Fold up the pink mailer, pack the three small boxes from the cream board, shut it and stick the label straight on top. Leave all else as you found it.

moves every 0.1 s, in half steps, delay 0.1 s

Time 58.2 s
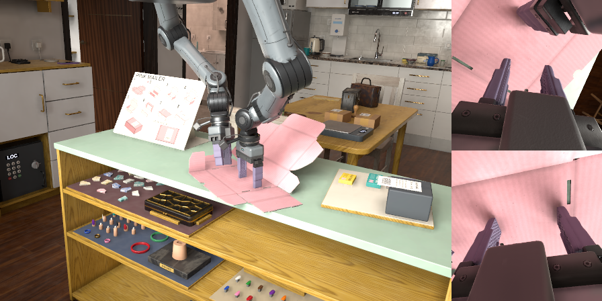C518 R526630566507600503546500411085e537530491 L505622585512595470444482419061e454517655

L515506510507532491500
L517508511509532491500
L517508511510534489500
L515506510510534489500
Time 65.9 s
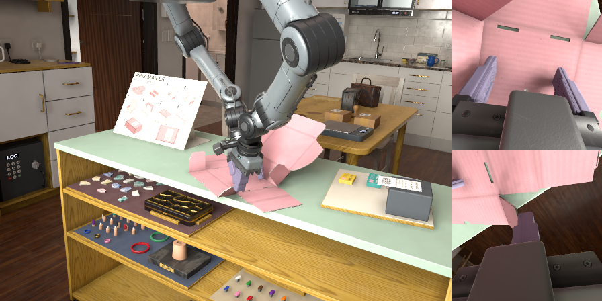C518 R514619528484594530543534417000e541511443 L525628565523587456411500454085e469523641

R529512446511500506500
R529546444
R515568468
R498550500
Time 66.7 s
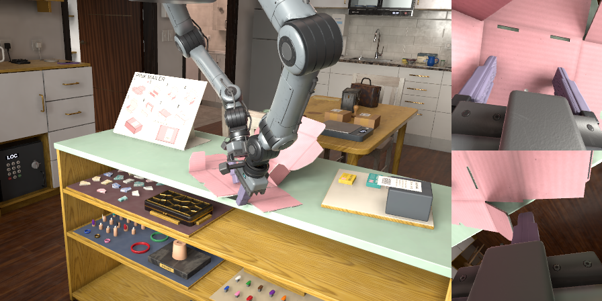C518 R516628524480590538542543420000e539512443 L525628565523587456411500454085e469523641

R476458549504500501500e506504511
R474462553
R474472551
R472488552
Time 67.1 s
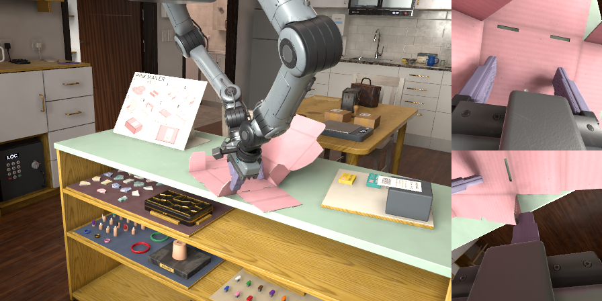C518 R511620535480590539542544420000e539514446 L525628565523587456411500454085e469523641

R471504554
R474522549
R480534539
R486534524
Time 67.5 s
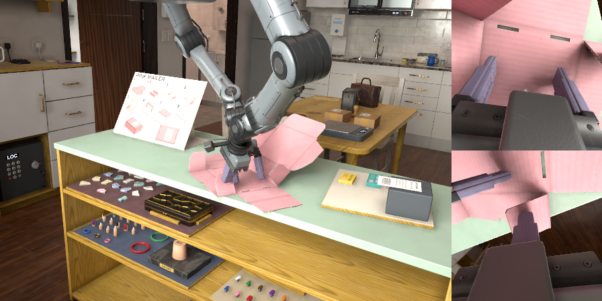C518 R505622546480590539542544420000e535522455 L525628565523587456411500454085e469523641

R490524511498500500500
R488492488488498500500
R479462468478498499500e511492492
R471462455474498496500e507492491
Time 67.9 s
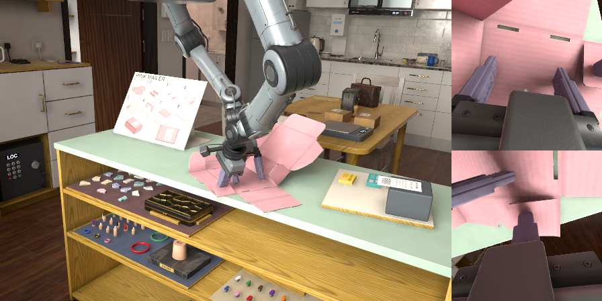C518 R502624547480592533542539418000e535523457 L525628565523587456411500454085e469523641

R462480447474498496500e495498493
R473496441474498498500
R493504440476498498500
R513504466484498498500
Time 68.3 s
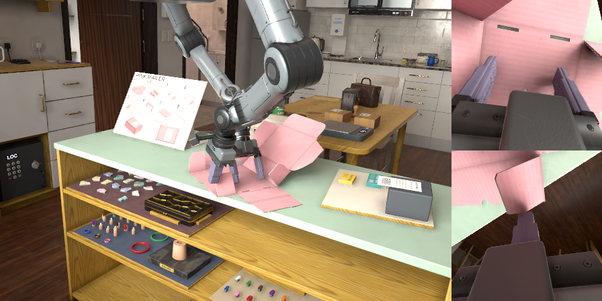C518 R496620535482597515544522413000e534522455 L525628565523587456411500454085e469522641

R523500497 L497520504
R528488515498500502500 L496520501
R532476515497500504500 L492520501
R543472521 L490520498
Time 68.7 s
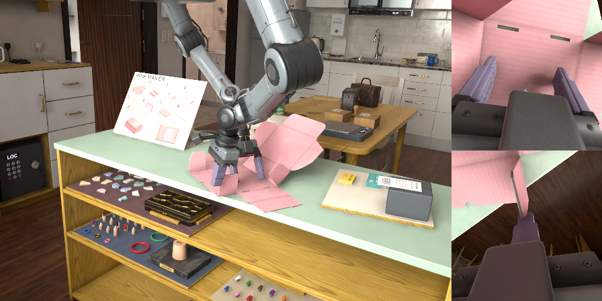C518 R499618534481598510545517413000e535523457 L525628565523587456411500454085e469522641

R553474526498502502500 L486520496
R558480529497502504500e528500531
R560488530497500504500e531500535
R558500527497500504500
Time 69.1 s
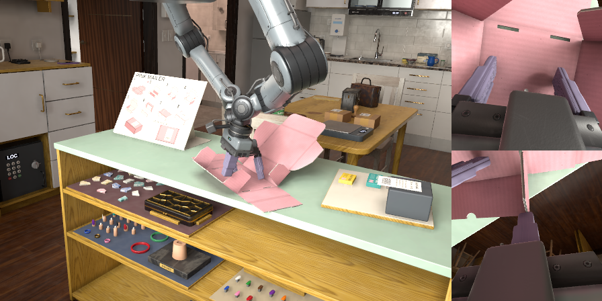C518 R509612539477597508544518412000e541523463 L525628565523587456411500454085e469523641

R553510525497500504500
R547520522497500504500 L492520501
R540524518497500504500 L498520502
R523516510 L497520504
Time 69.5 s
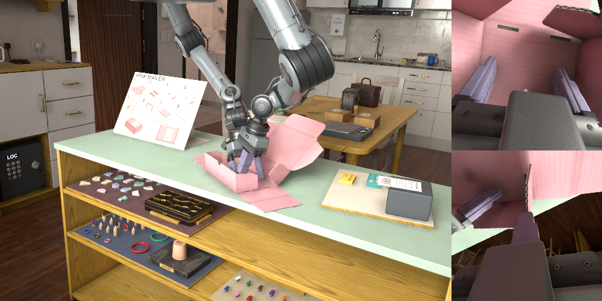C518 R520614544473596506544518412000e544523470 L525628565523587456411500454085e469523641

R516508502
R512484486499502492500
R508460463498502488500
R517460442498500488500
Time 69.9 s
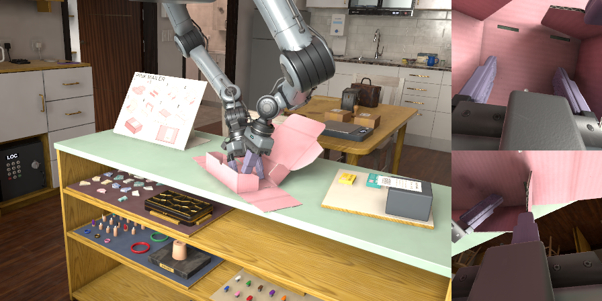C518 R521611542475597505544516412000e545522466 L525628565523587456411500454085e469523641

R539478429498500488500
R560498430498500488500
R567512438498500488500
R571526450498500488500e513470468
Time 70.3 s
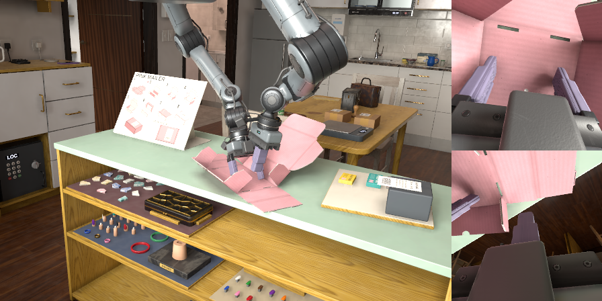C518 R531607528485599503546510412000e547514453 L525628565523587456411500454085e469523641

R572536457498500489500 Le509502491
R571544461498500488500
R563552461498500488500
R541568468498500488500
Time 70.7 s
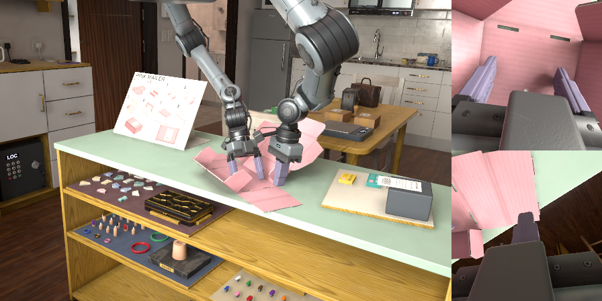C518 R546616519493600502546504411000e548511450 L525628565523587456411500454085e470522642

R524576477498500488500
R508550489
hold
R500500498
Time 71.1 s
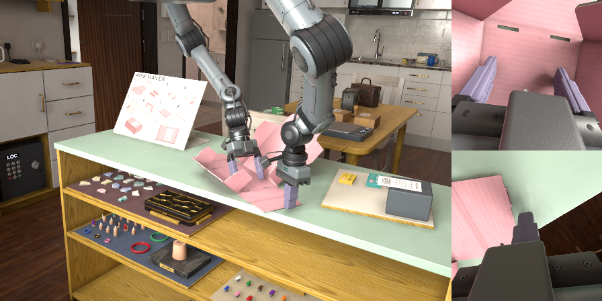C518 R551628515500600500546500411000e546513452 L525628565523587456411500454085e470522642

hold
hold
hold
R498500500
hold
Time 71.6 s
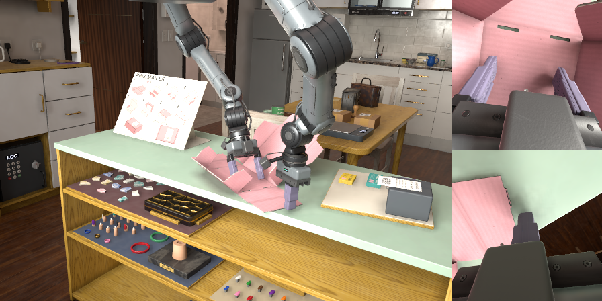C518 R551628515500600500546500411000e546513451 L525628565523587456411500454085e470522642

R498500500
hold
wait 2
R473480514509500506500
R445460530520500511500
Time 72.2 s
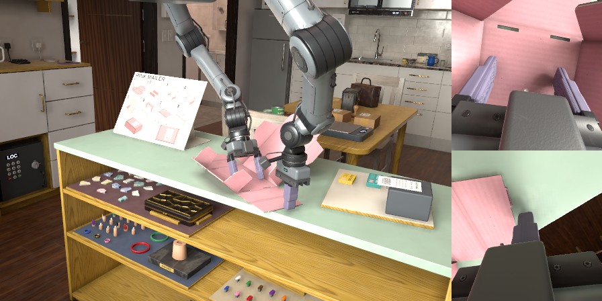C518 R550627515499600501546502411000e546513450 L525628565523587456411500454085e470522642

R433462538524500512500
R431474542524500512500e491494482
R430486548524500512500
R430496548524502514500
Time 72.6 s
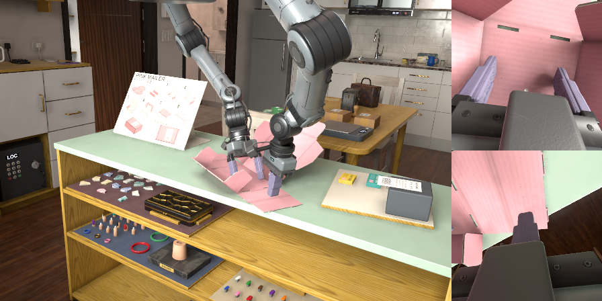C518 R536620524490598519545522414000e543511446 L525628565523587456411500454085e470522642

R427500549524502514500
R433500550522500512500
R457490556515500506500
R480482562
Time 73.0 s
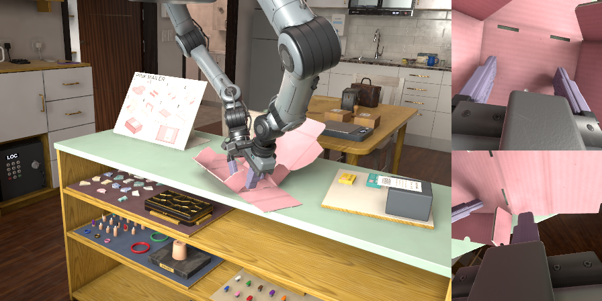C518 R521620536482592535542539418000e538516447 L525628565523587456411500454085e470522642

R489488559
R482500550e500524538
R471510540
R464518533
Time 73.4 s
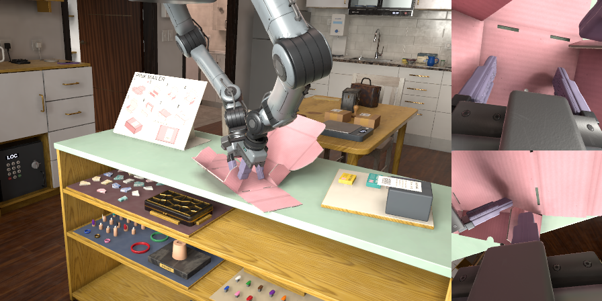C518 R517618548482591536542541419000e537521455 L525628565523587456411500454085e470522642

R462526524
R465526515
R477516504
R496502497
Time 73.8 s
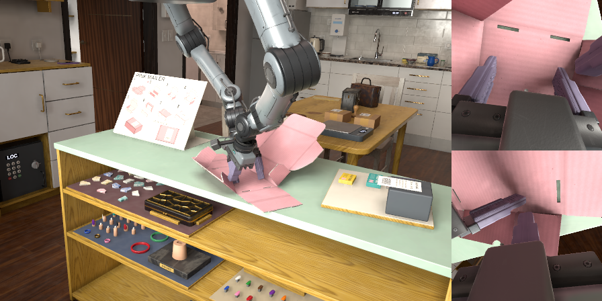C518 R509623553482591536542541419000e533525459 L525628565523587456411500454085e470522642

R524482488
R545466473
R548470455
R539484443
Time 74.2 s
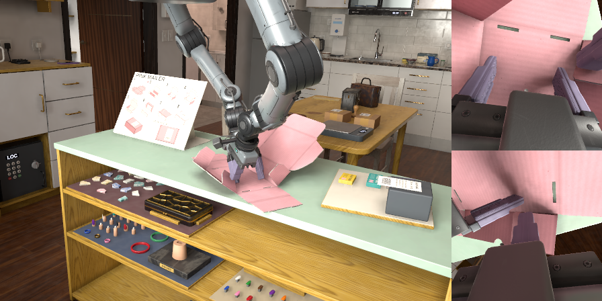C518 R516619549482591536542541419000e537520453 L525628565523587456411500454085e470522642

R524504435
R521516432498500500500e510470465
R540514437490500496500
R567506446481500491500
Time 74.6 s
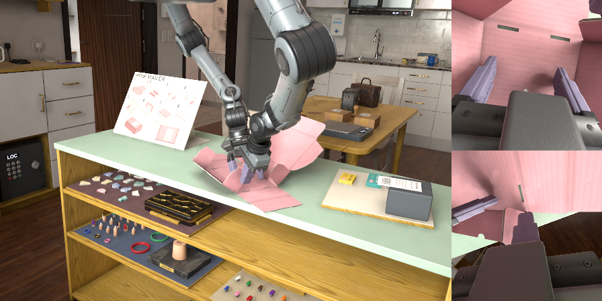C518 R522620535482592535542539418000e540514446 L525628565523587456411500454085e470522642

R578502452476500488500
R579502450474500486500
R579502450476500486500
R577508451476500488500
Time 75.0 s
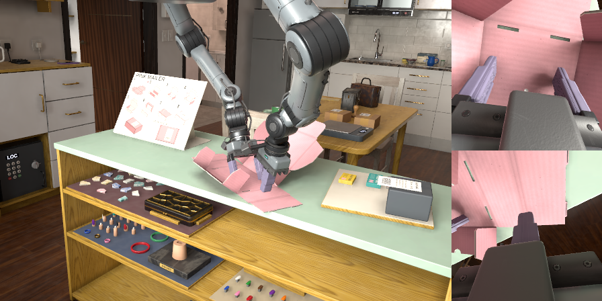C518 R539620524491598518545520413000e545511446 L525628565523587456411500454085e470522642

R562532455474500488500
R540552464476500488500
R518538478485498494500
hold
